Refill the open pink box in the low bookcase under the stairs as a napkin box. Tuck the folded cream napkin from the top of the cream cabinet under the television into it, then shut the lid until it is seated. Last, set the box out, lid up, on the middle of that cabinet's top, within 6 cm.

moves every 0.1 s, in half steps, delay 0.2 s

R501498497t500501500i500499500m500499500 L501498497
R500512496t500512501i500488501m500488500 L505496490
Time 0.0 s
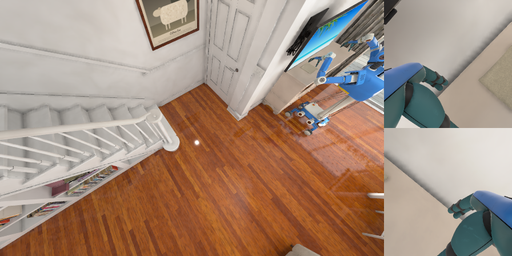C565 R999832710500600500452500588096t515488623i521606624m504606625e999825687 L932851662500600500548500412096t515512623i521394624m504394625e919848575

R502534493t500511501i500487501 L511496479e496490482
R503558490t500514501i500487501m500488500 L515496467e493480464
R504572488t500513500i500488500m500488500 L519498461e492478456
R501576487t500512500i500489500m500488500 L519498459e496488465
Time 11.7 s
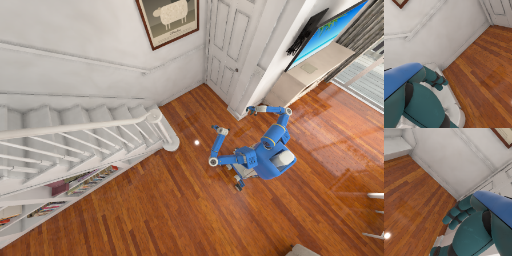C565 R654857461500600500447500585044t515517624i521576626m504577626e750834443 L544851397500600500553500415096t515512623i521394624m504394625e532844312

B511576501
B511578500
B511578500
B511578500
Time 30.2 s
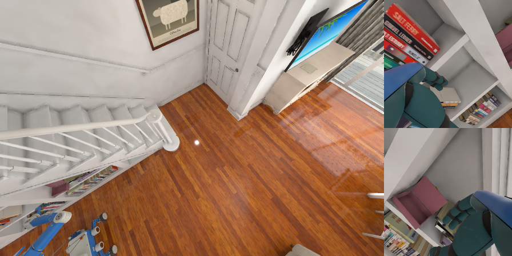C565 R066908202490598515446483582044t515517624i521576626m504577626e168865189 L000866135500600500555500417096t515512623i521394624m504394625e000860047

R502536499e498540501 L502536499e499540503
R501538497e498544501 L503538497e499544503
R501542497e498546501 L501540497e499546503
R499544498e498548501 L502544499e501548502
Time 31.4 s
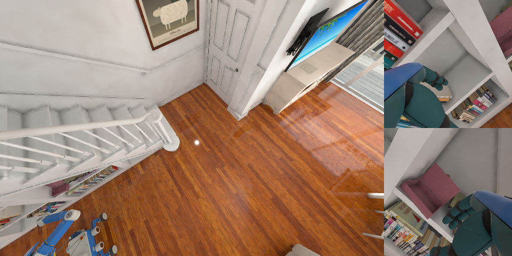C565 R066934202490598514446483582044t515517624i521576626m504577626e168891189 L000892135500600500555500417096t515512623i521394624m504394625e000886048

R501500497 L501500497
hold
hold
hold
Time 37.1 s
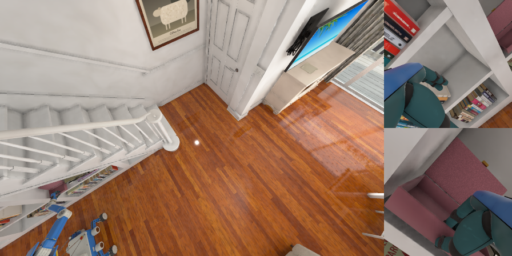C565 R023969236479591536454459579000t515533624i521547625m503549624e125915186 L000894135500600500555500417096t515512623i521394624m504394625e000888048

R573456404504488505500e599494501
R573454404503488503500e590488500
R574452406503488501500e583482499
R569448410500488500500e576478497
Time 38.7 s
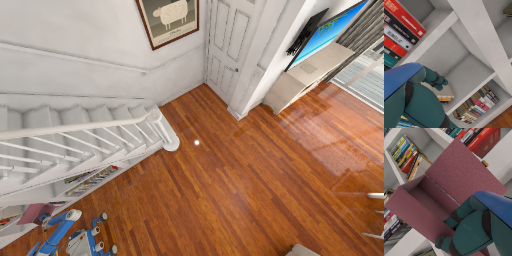C565 R052932176459591512412458523000t515533624i521547625m502549624e172885189 L000884132498600503555503417096t515512623i521394624m504394625e000881043

R506448447497460499500m503490494 L470426471506500504500
R504438454500460500500 L475436473506500504500
R504428460500464500500 L481450477
R501418474500472500500 L491470486503500503500
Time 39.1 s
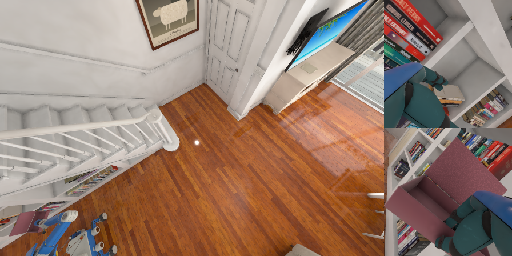C565 R053922166459591500409459499000t515533624i521547625m502549624e173870188 L000871127496600507555508417096t515512623i521394624m504394625e000875039

R499412485500478500500 L498486494
R496410495500482500500e493406477
R497416499498486501500
R497424499498490501500
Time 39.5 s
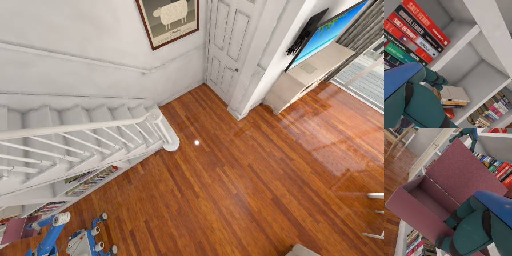C565 R053908163460591494410460486000t515533624i521547625m502549624e172850185 L000869126495600508555509417096t515512623i521394624m504394625e000874038

R497426499500490500500
R497418497500486500500
R496406495498484501500
R498408494498484501500
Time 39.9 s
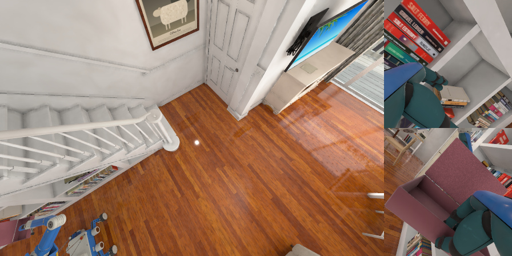C565 R052893163461592491411461479000t515533624i521547625m502549624e173845183 L000869126495600508555509417096t515512623i521394624m504394625e000874038

R498424494498486501500
R500452496i497479489m503489493
R501478497
R502492499501500502500
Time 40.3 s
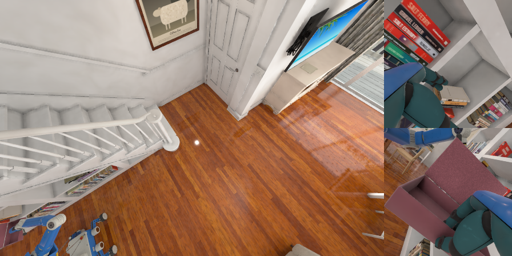C565 R051878162463592487413461471000t515533624i521547625m503549624e172845183 L000869126495600508555509417096t515512623i521394624m504394625e000874038

R502496499m501491494
hold
R501496497499500503500
hold
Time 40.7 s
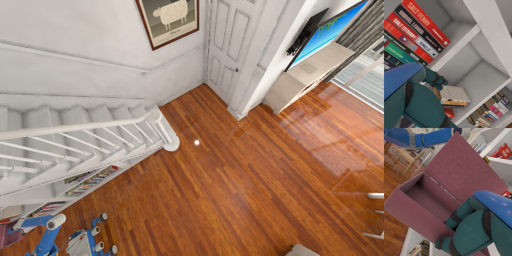C565 R051878162463592488413461471000t515533624i521546624m503549623e172845183 L000869126495600508555509417096t515512623i521394624m504394625e000874038

B500499500
R504496499 B499496500
B499491500
B498486500
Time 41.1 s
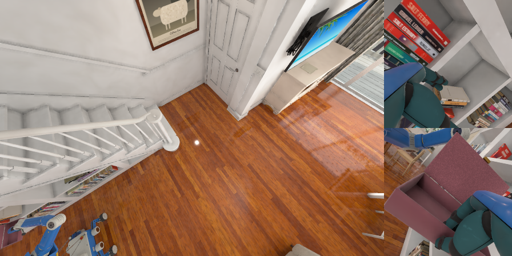C565 R051878162462592487413460471000t514533624i521546624m503549623e172845183 L000869126495600508555509417096t515512623i521394624m504394625e000874039

B497481500
B496477500
Rt504529488i498481490m502490494 B496473500
B496469500
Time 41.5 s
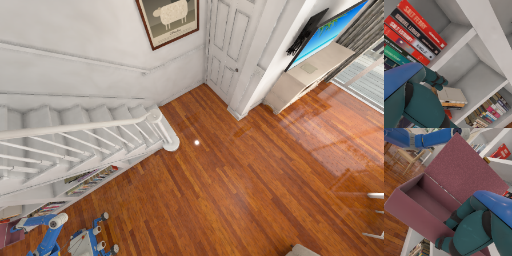C565 R058878165462592487413460471000t514533624i521546624m503549623e180845186 L000869129495600508555509417096t515512623i521394624m504394625e000874042

B495465500
Rm501491495 B494461500
B494457500
Rm499493496 B494453500
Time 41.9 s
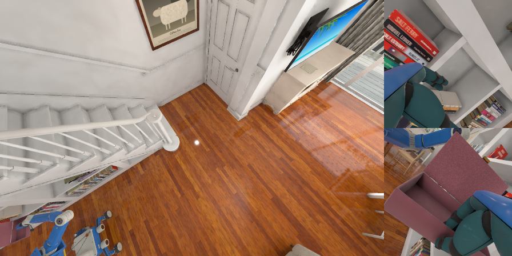C565 R073878172462592487413460471000t514533624i520546624m507549623e193845192 L000869136495600508555509417096t515512623i521394624m504394625e000874048

Rm497495497 B493449500
B492446500
Rt506528488m499491494 B491443500
B491441500
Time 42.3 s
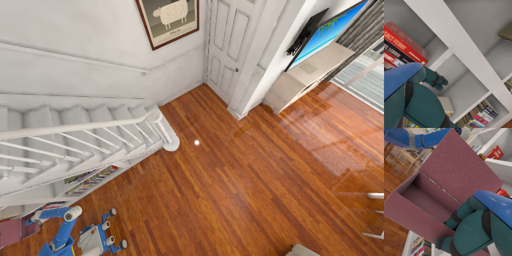C565 R090878180462592487413460471000t513533624i520546624m505550624e212845202 L005869144495600508555509417096t515512623i521394624m504394625e004874057

Rm501489493 B491437500
B491435500
B490432500
B490430500
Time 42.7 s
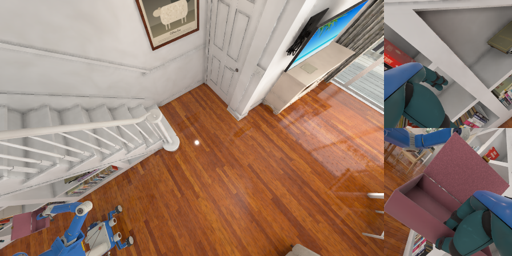C565 R114878192462592487413460471000t514532624i520546624m502548623e235845213 L028869155495600508555509417096t515512623i521394624m504394625e027874068

R504496499 B490428500
B489426500
B489425500
B489424500
